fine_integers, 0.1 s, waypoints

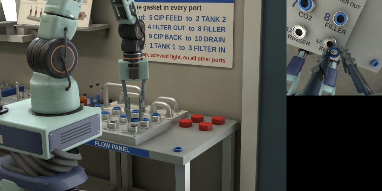R 359 -34 94, 0 -1 -100, 60 -80 1, 27. Base. Camera -890 -911 527, 81 54 -24, 55 -83 -2
35922,-3389,9367,29688,9990,-93,2670,0,0,0

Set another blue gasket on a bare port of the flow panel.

36637,5959,9464,29986,9508,-62,0,-31,2,-3
